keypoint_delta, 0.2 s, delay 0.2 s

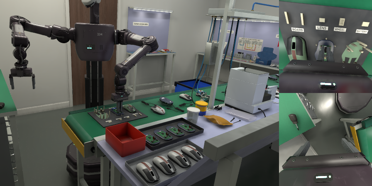R -706 449 1333, 0 100 0, 97 0 23, 110. L -104 602 1416, 0 100 0, -82 0 -57, 7. Base. Camera 642, 2 32 95, 100 -6 0

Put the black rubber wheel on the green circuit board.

R500500500500500501500500501 L500512500506501504493501496 B500500500
